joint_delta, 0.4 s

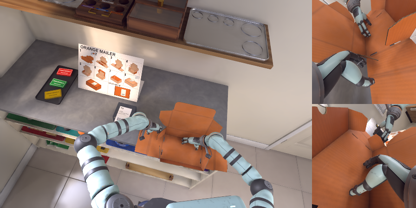R joints 56 34 -58 79 98 -61 -18, 502 -38 874, 1 2 -100, 22 98 2, 76, tips 13 -5 104, 18 83 106, 3 84 105. L joints 64 61 -74 93 103 -46 -11, 512 195 910, 2 7 -100, -48 88 5, 45, tips 13 -11 104, 18 -68 105, 3 -68 105. Torso joints 305. Base. Camera 33 168 1967, 54 5 -84, 22 -97 9

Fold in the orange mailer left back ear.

R501494496488501496497502t499500500m499505501 L551415481495469449544501t500500500i500500500m501501500 B500500500
